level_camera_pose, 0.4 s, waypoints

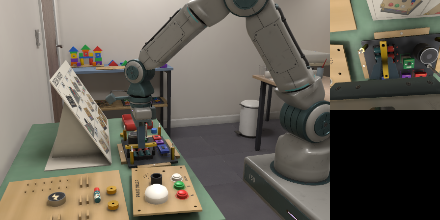R -73 367 872, -1 100 0, -23 0 97, 13. Base. Camera 423, 0 29 96, 100 0 0
R482592468499600500477500597013 B500500500

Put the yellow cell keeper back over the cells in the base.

R482593468499600500477500597000
